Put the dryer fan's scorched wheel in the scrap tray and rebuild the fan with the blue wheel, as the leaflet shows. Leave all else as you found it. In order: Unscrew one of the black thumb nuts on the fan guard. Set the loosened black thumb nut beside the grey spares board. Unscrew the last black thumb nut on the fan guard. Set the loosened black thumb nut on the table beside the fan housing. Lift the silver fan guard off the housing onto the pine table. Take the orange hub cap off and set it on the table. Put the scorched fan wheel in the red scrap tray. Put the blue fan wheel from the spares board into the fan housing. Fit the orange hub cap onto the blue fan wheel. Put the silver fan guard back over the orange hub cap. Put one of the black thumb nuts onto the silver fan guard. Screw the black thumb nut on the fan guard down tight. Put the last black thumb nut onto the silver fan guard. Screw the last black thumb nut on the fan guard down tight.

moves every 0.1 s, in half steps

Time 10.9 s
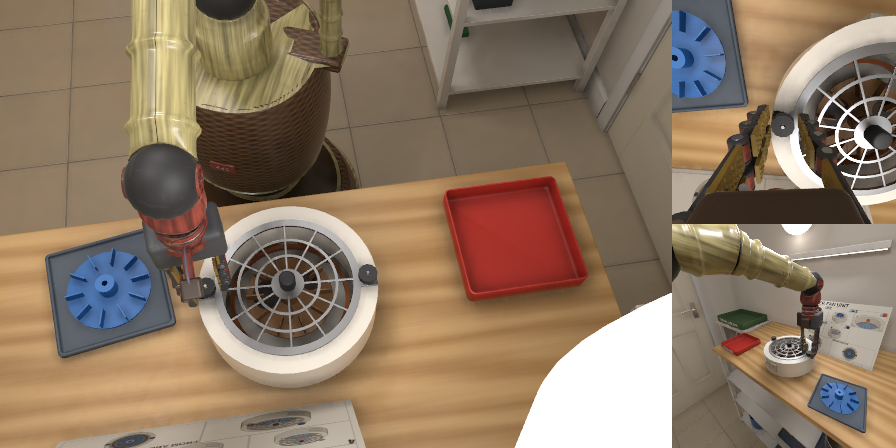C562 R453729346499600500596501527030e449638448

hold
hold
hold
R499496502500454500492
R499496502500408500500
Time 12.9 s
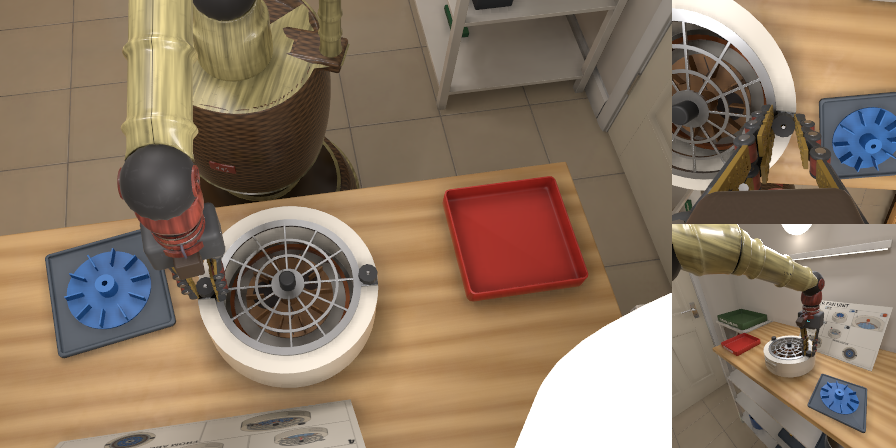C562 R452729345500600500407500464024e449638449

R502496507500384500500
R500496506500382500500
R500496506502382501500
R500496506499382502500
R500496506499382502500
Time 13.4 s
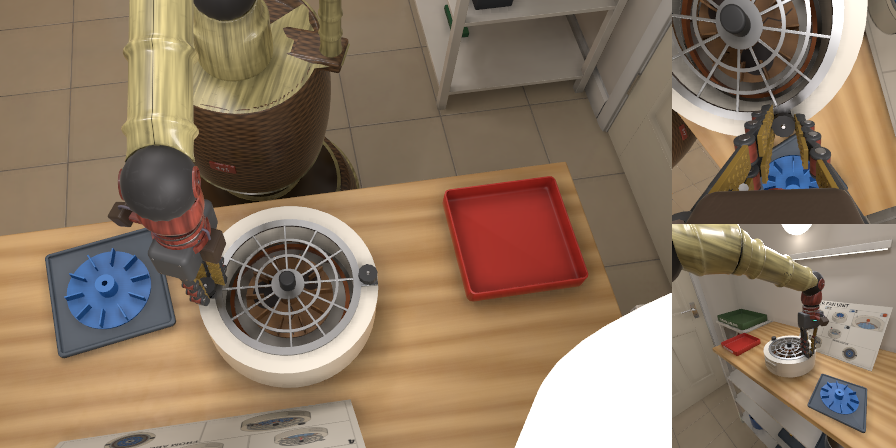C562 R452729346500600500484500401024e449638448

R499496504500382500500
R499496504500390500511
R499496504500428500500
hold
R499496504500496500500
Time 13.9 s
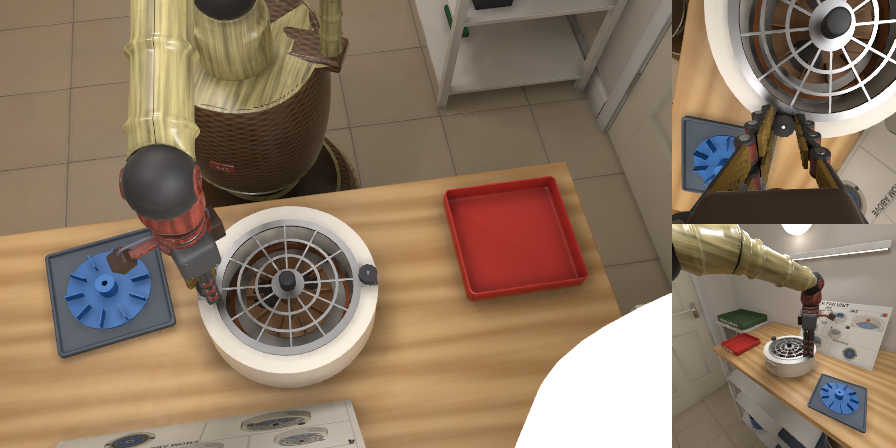C562 R453729346500600500554500416025e449638448

hold
hold
R498498501500508500500
R498498501500546500500
R499496502500588500500
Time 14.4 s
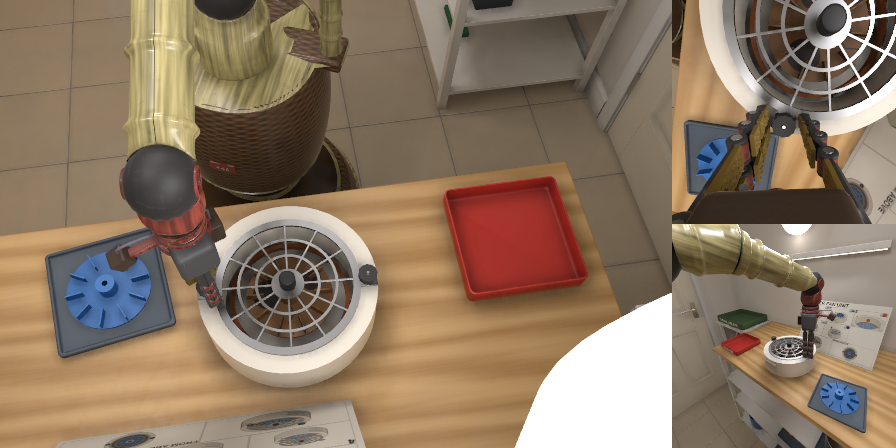C562 R452729346500600501543501410035e449638448

R499496502500612500500
R499496504500616500500
R497496503500616500500
R498496501500616500500
R499496502500616500500
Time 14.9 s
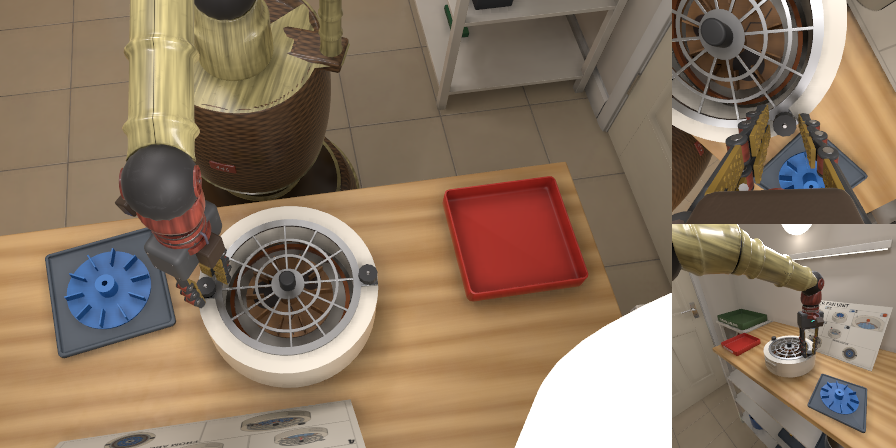C562 R452729346500600501446500416035e449638448

R499498502500616500500
R499496504498616499500
R499496504498616499500
R499496504501616498500
R499498502501616498500
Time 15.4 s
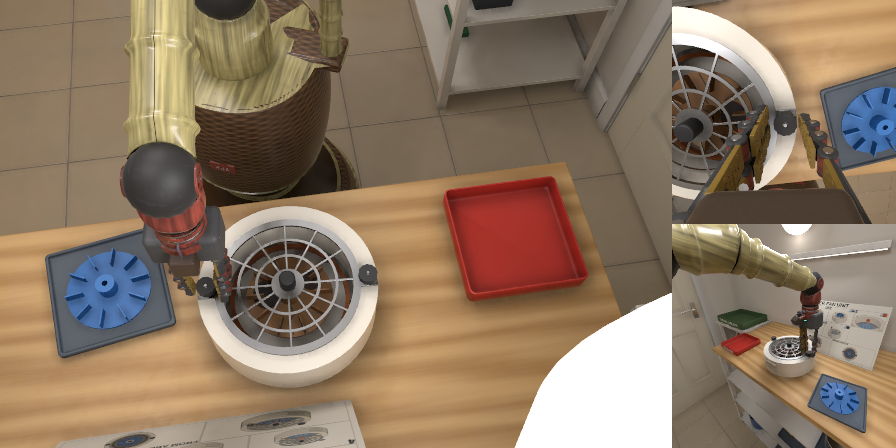C562 R453729346500600500400500505035e449638448

R498498501500616500500
R497496503500616500500
R499494504501616498500
R499496504501616498500
R499496502500616500500
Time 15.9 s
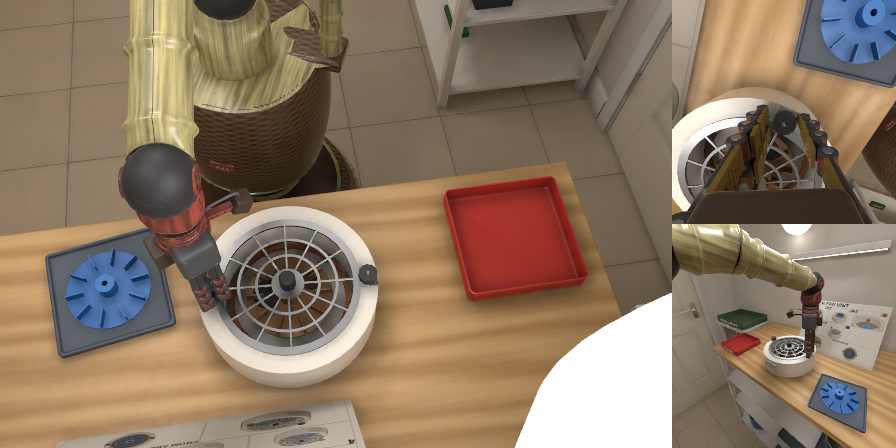C562 R453729346500600500454500589035e449638448

R499498502500616500500
R499496502500616500500
R497496503500616500500
R497496503500616500500
R499496504498616499500
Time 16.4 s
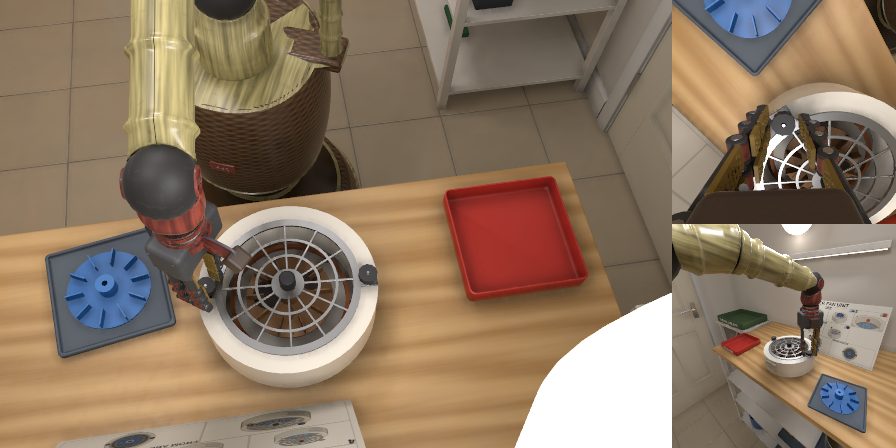C562 R452729346500600500554500584035e449638448

R499496502498614499500
R499496502500606500483
R499498502500570500500
R499498502500530500500
R499496504
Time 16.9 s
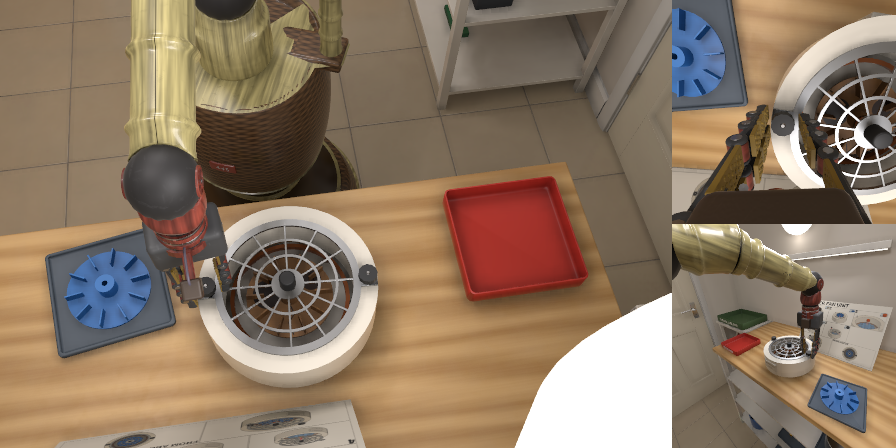C562 R453729346499600500596501527035e449638448

hold
hold
hold
hold
R499496504500500500492
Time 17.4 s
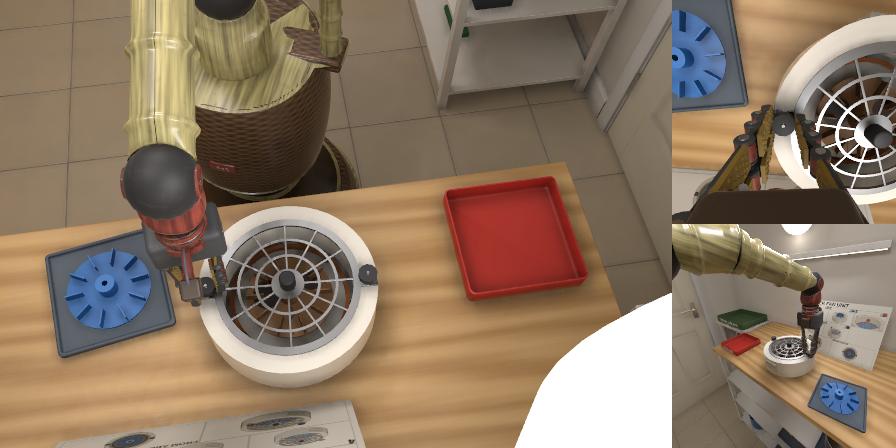C562 R452729346499600500596501527025e449638448

hold
hold
R499496504500454500504
R499496504500408500500
R499496502500386500500
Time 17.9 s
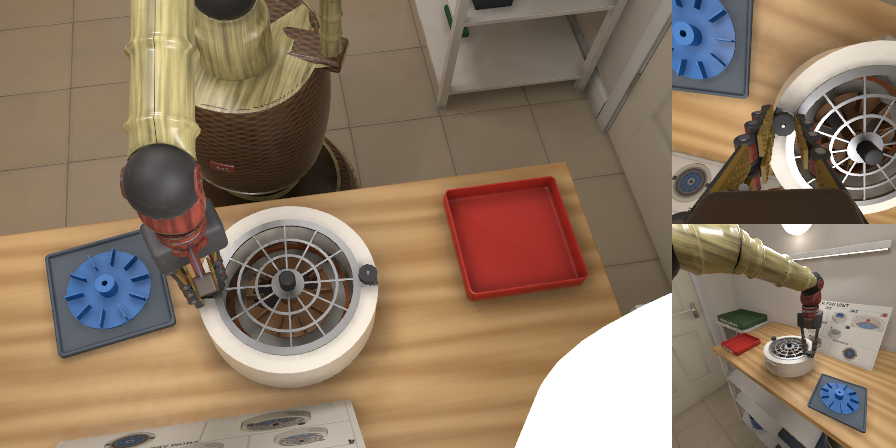C562 R452729346500600500583500555024e449637448

R499496502500384500500
R499496502500384500500
R499496502500384500500
R499496502500382500500
R499496502500382500500
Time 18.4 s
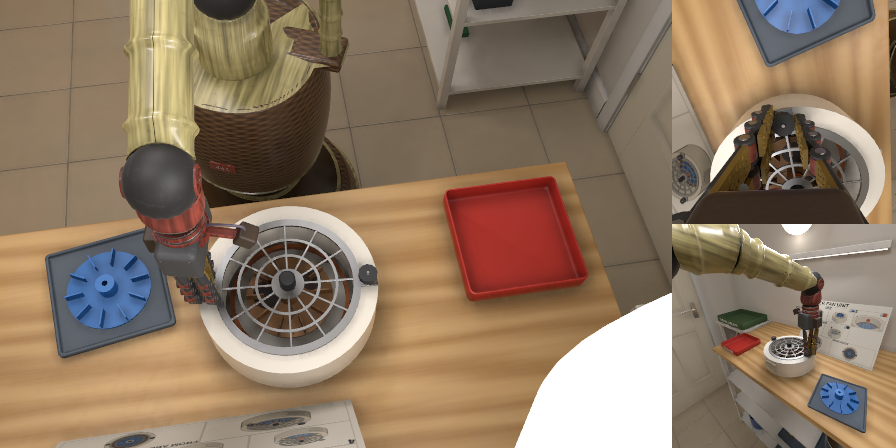C562 R452729346500600500494500600024e449637448

R501496502500384500500
R501496502500384500500
R501496502500384500500
R501496502500384500500
R501496502500384500500
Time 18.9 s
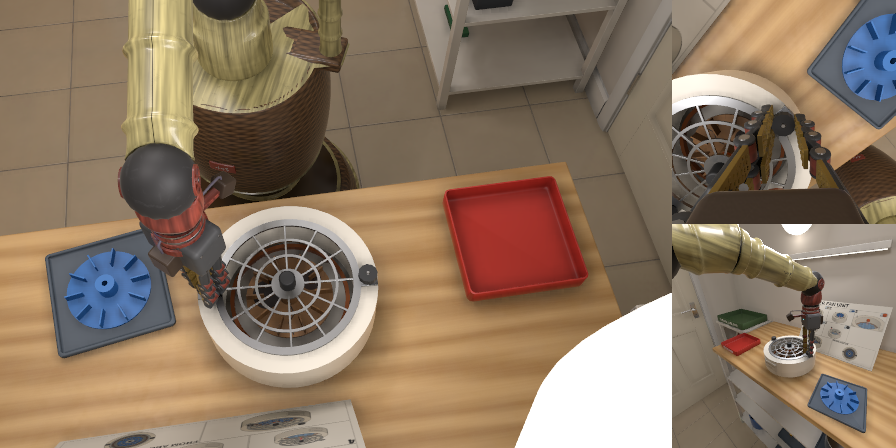C562 R452729346500600500411500545024e449637448

R501496502500384500500
R501496502500384500500
R503496503500384500500
R503496503500384500500
R503496503500382500500
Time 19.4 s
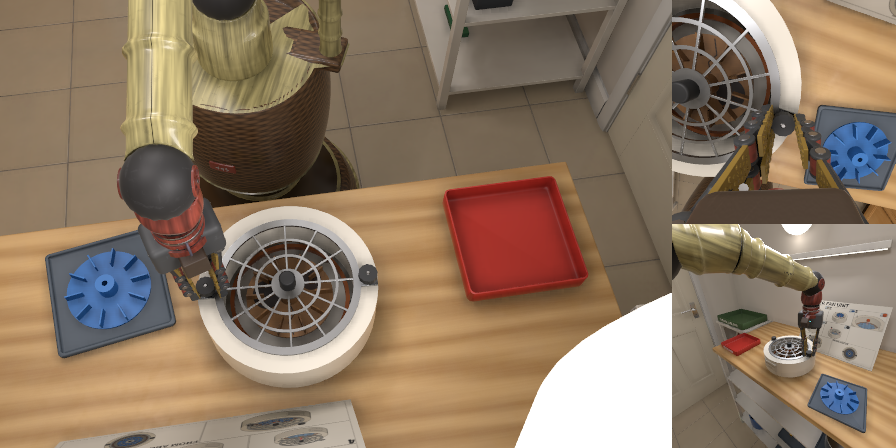C562 R452729346500600500416500446024e449637448

R503496503500382500500
R503496505500384500500
R503496505500384500500
R503496505500384500500
R501496504500384500500
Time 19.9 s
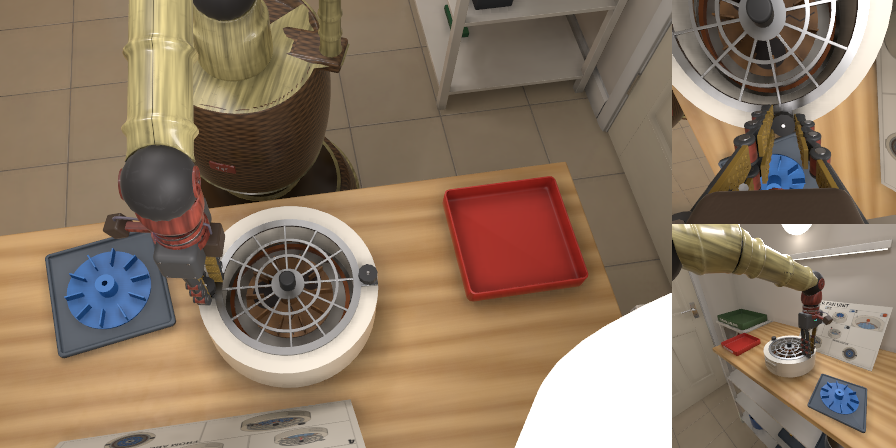C562 R452729346500600500505500400024e449637448

R501496504500392500511
R501496504500430500500
R501496504500472500500
hold
hold
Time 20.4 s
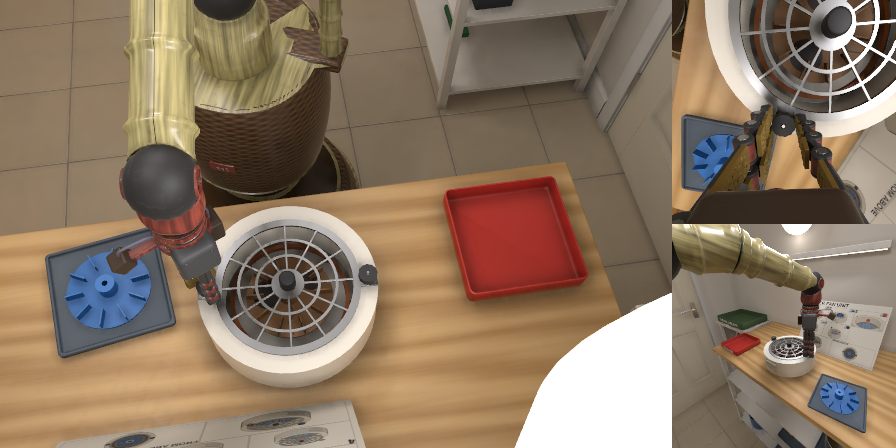C562 R453729346500600500555501416029e449637448

hold
R498498501500508500500
R498498501500546500500
R499496504500588500500
R499496504501612498500
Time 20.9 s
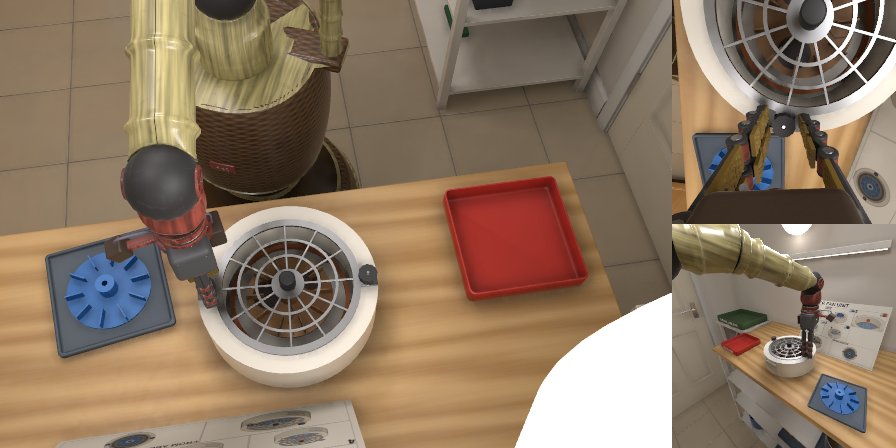C562 R453729346499600501526501403035e449637448

R499496504501616498500
R498498501500616500500
R498498501500616500500
R499496502500616500500
R499496504500616500500
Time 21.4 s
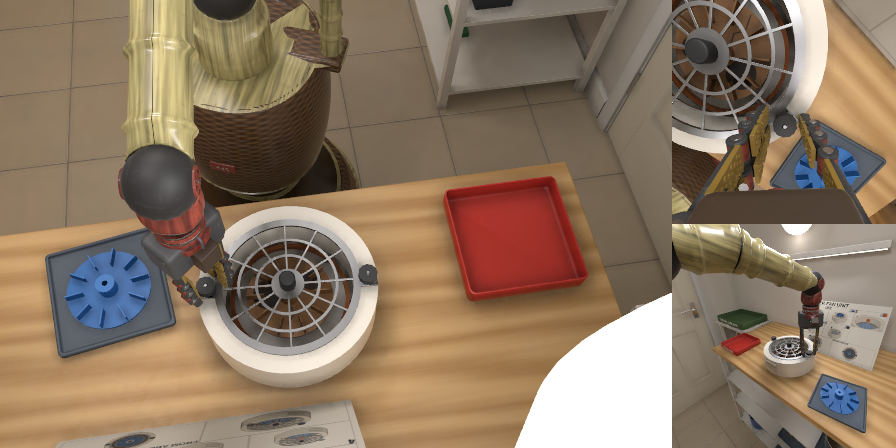C562 R453729346500600500429501429035e449637448

R499496504500616500500
R498496501500616500500
R498496501500616500500
R499496502500616500500
R499496504500616500500
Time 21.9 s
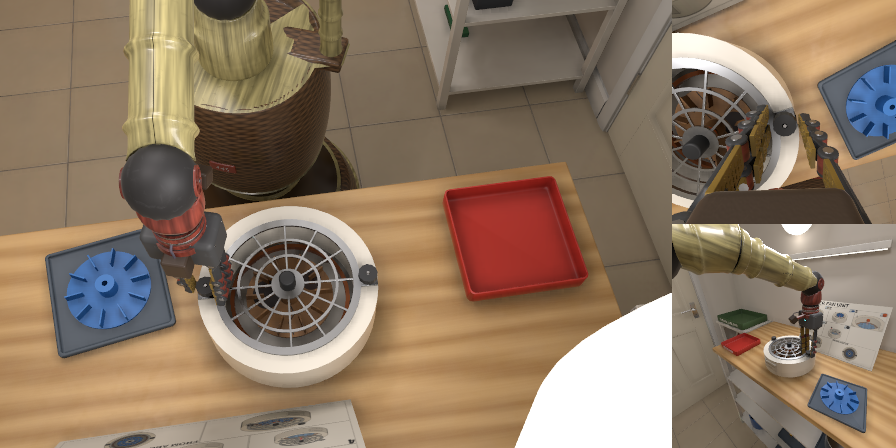C562 R453729346500600500403500526035e449637448

R499496504498616499500
R499496504499616498500
R499496504501616498500
R498496501500616500500
R498498501500616500500
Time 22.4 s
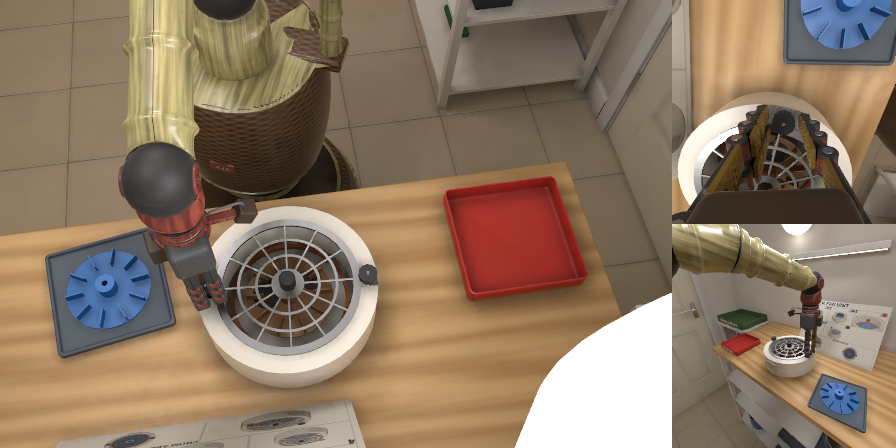C562 R452729346500600500474500596035e449637448

R499496502500616500500
R499496504500616500500
R499496502500616500500
R499498502498616499500
R499496502498616499500
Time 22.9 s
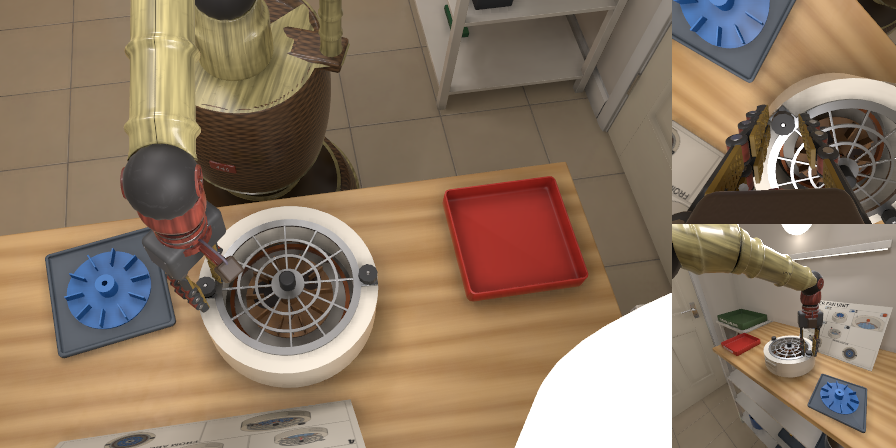C562 R453729346499600500570500571035e449637448

R499496504500606500483
R499496504501568498500
R498498501500530500500
hold
hold
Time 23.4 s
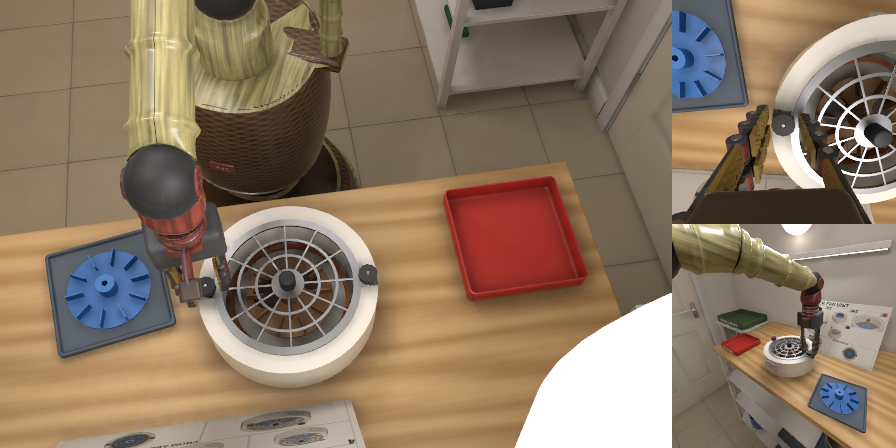C562 R452729346499600500597501526035e449637448

R499496504
hold
hold
hold
R501496504501454498500e500510492
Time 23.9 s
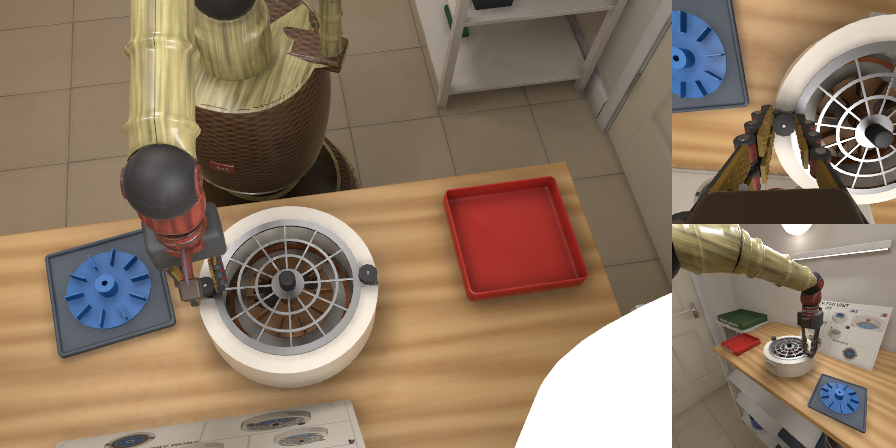C562 R452729346499600500596501526025e449637448

R501496504500406500492
R501496504500384500500
R501496502500382500500
R501496502500382500500
R501496502500382500500
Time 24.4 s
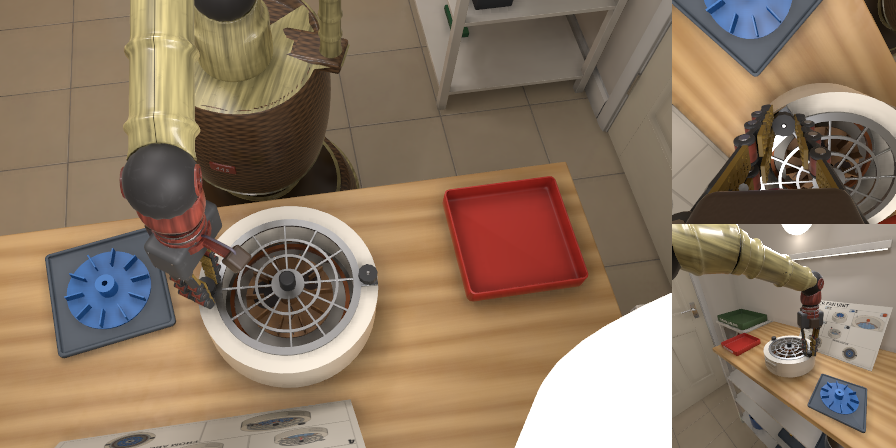C562 R452729346499600500536500593024e449638448

R501496502500382500504
R501496502500382500500
R501496502500384500500
R501496502500384500500
R501496502500382500500
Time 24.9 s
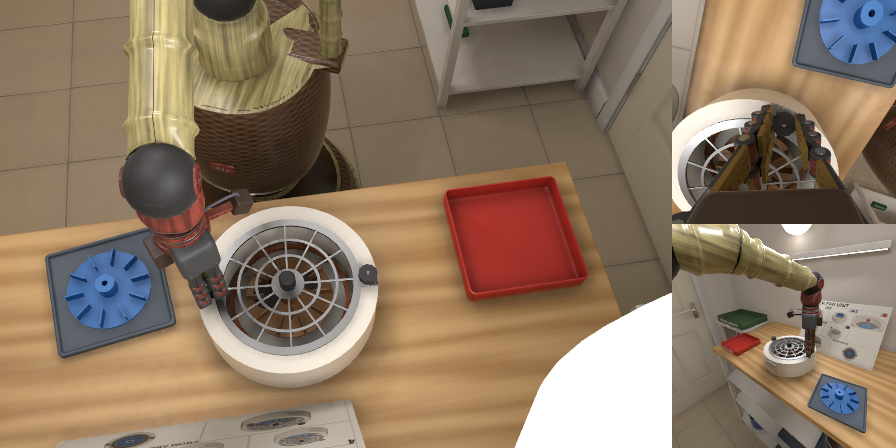C562 R452729346500600500438500578024e449638448

R501496502500382500500
R501496502500382500500
R501496502500382500500
R501496502500382500500
R501496502500382500500
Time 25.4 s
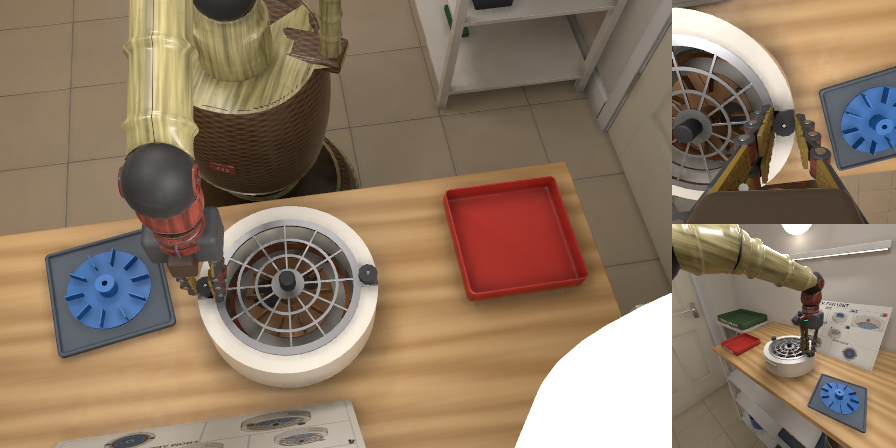C562 R452729346500600500401500485024e449638448

R501496502500382500500
R501496502500382500500
R501496502500382500500
R501496502500382500500
R501496502500382500500
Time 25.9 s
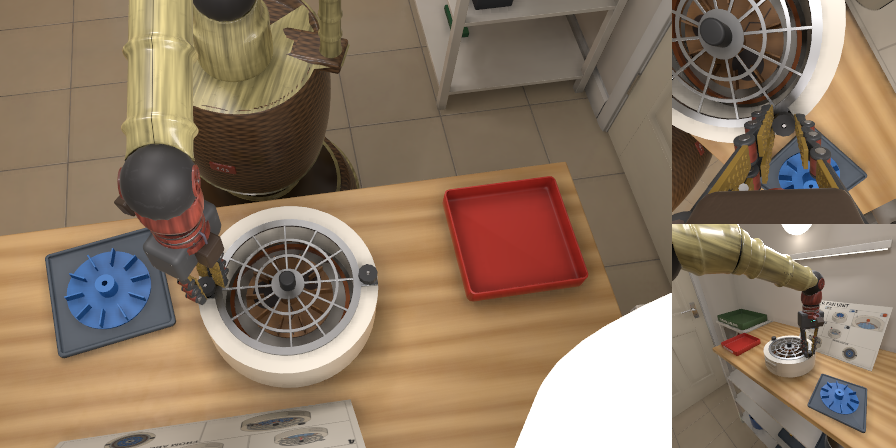C562 R452729346500600500464500407024e449638448

R501496502500382500500
R501496502500382500500
R501496502500390500511
R501496502500430500500
R501496502498472499500
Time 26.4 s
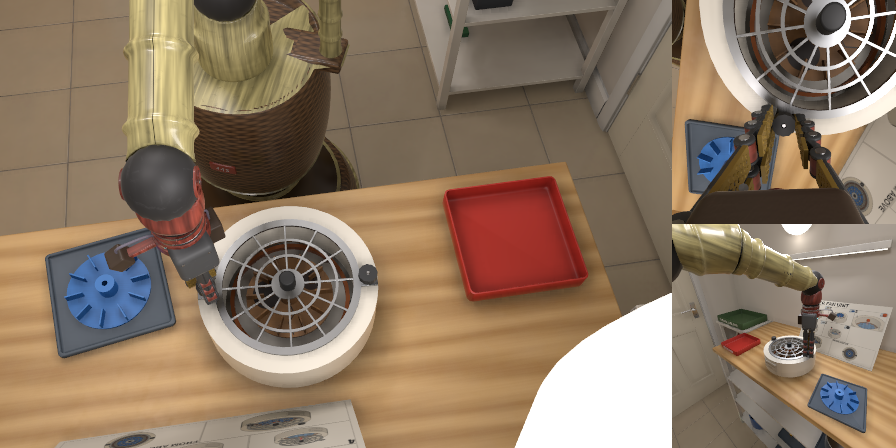C562 R452729346500600501552501415024e449638448

hold
R499496504
hold
R497496503500508500500
R498496501500546500500
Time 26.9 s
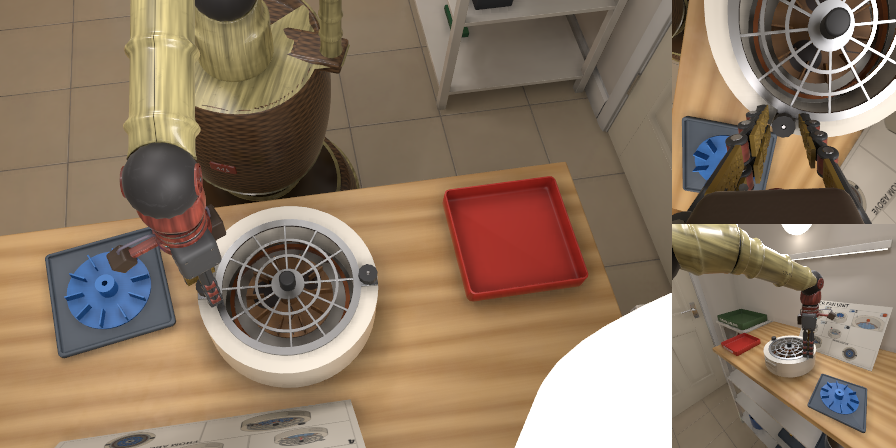C562 R453729346500600500553500415035e449638448

R499496502500588500500
R499498502501610498500
R499498504501616498500
R497496503500616500500
R497496503500616500500
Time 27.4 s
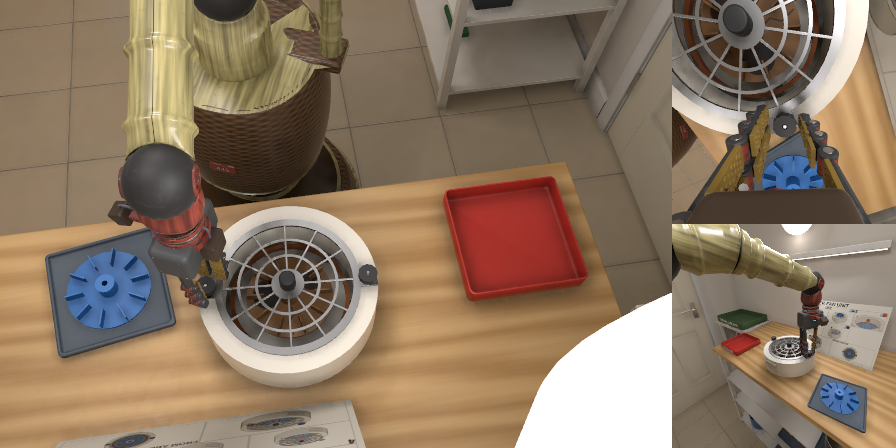C562 R452729346500600500464500407035e449638448

R499496502500616500500
R499496502501616498500
R499496502500616500500
R497496503500616500500
R499498504500616500500
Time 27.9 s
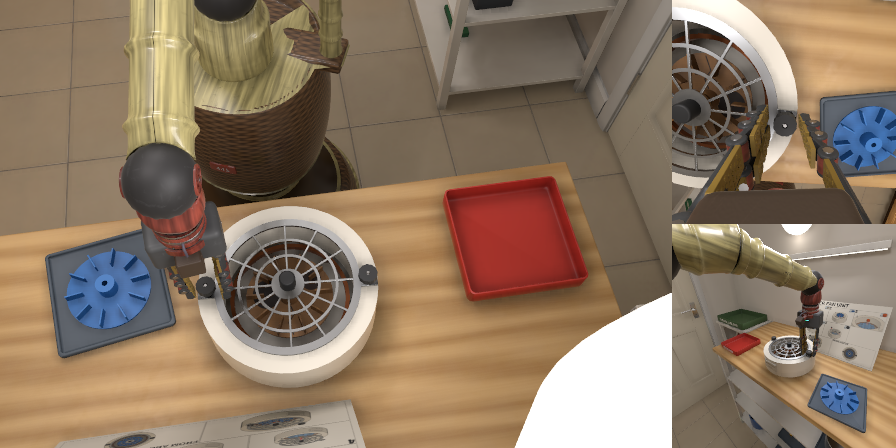C562 R453729346500600500401500484036e449638448

R499496504501616498500
R499496502501616498500
R498496501500616500500
R499498504500616500500
R499498504500616500500
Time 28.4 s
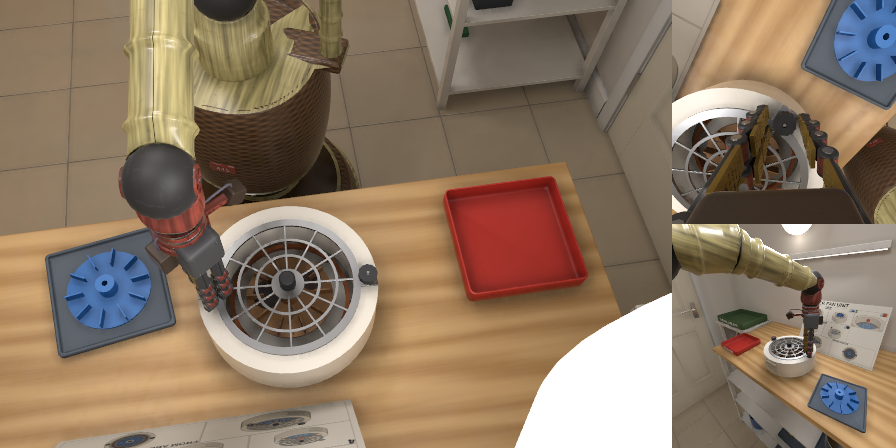C562 R453729346500600500437500577035e449638448

R499496504500616500500
R499496502500616500500
R499496502498616499500
R498496501498616499500
R497496503500616500500
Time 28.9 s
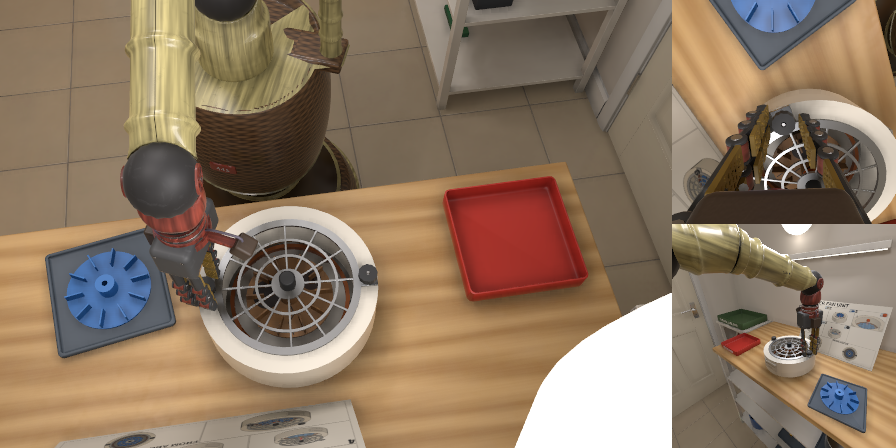C562 R453729346500600500535501594035e449637449

R499498504501616498500
R499498502501614498500
R499496502500606500483
R499496502500570500500
R499496504500530500500
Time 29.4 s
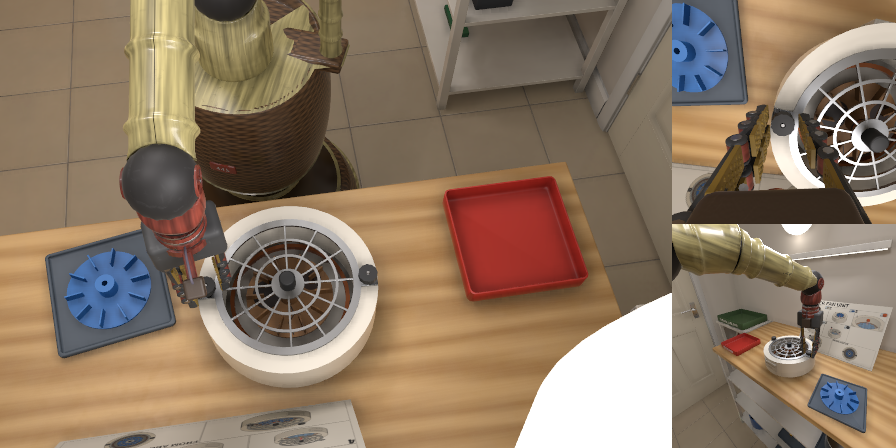C562 R453729346500600500596500529036e449638448

hold
hold
hold
hold
hold
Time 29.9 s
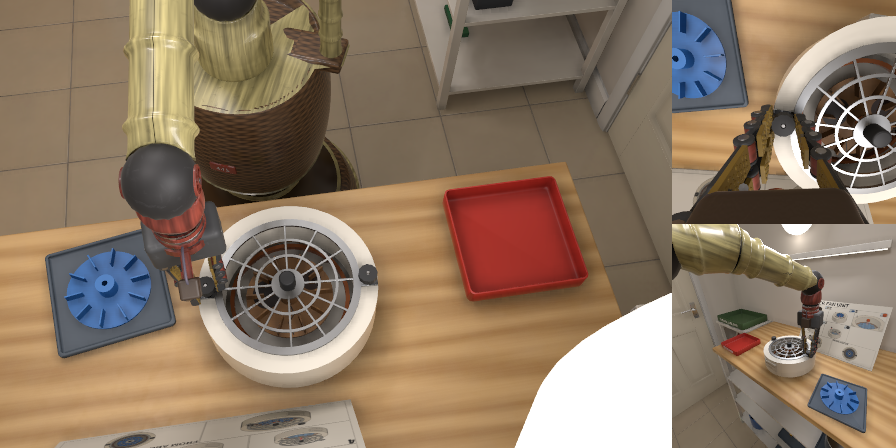C562 R452729346500600501596500527025e449638448

hold
R499496502498500499492
R499496502498492499500
R499496502500454500500
R499496502500412500500
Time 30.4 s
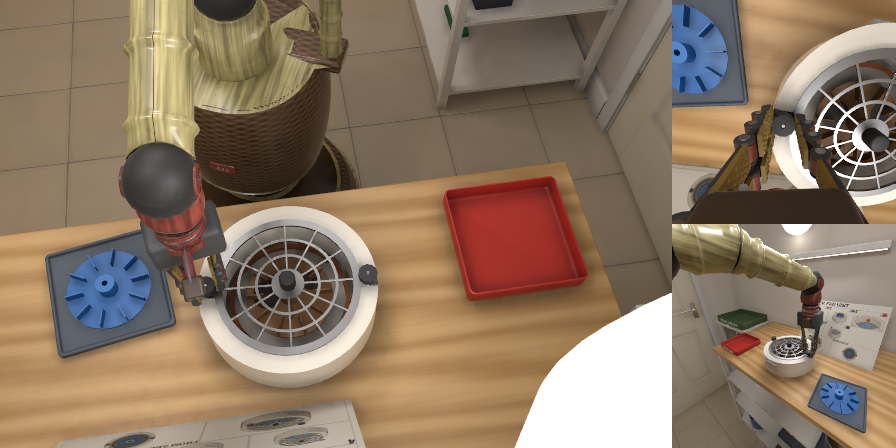C562 R452729346500600500592500539024e449638448

R499496502498388499504
R499496502498384499500
R499496502498382499500
R502496501498382499500
R502496501498382499500
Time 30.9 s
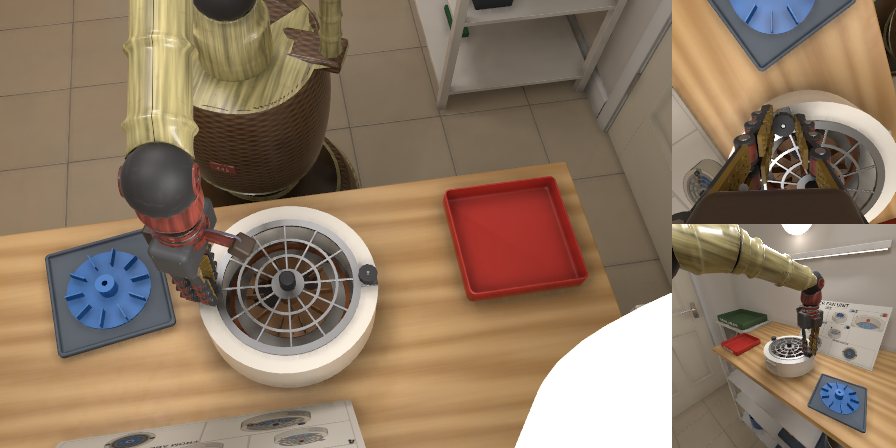C562 R452729346500600500515500599024e449638448

R502496501498384499500
R502496501498384499500
R501496502498382499500
R503496503498382499500
R503496503500382500500
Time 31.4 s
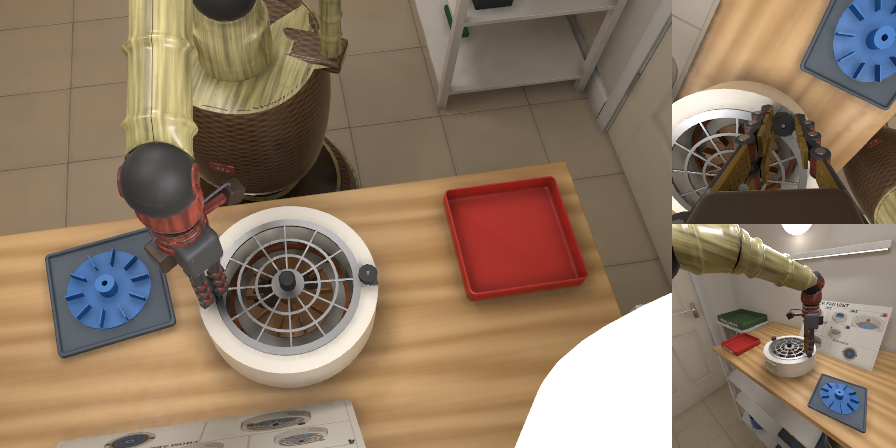C562 R452729346500600500422500563024e449637448

R503496503500384500500
R503496503501384498500
R503496503500382500500
R503496505500382500500
R503496505500382500500
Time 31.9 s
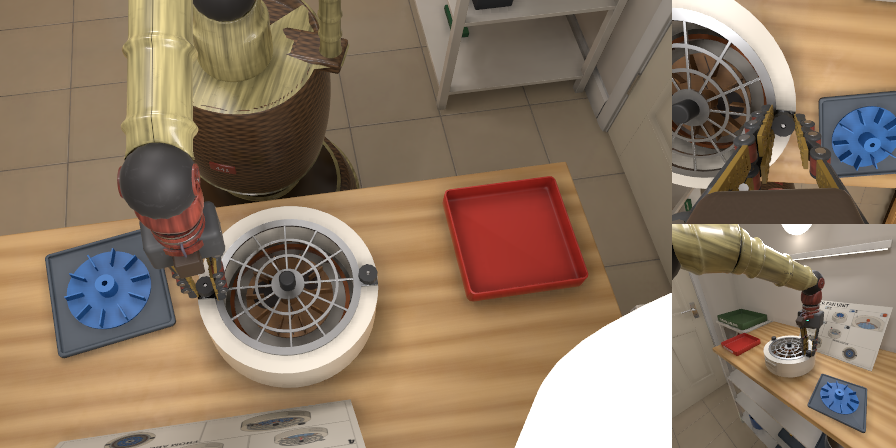C562 R452729346500600500407500464024e449637448

R503496505500384500500
R503496505500384500500
R501496504500382500500
R501496504500382500500
R501496504500384500500
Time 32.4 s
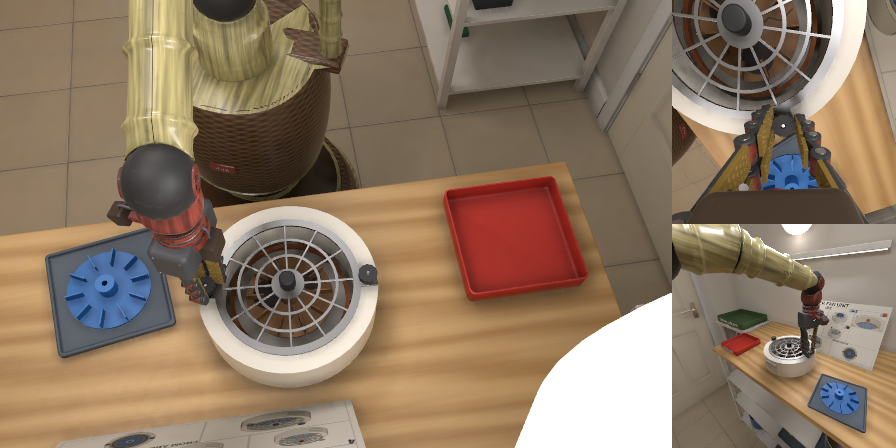C562 R452729346500600500484500401024e449638448

R501496504500384500500
R501496504500390500511
R501496504500428500500
hold
hold
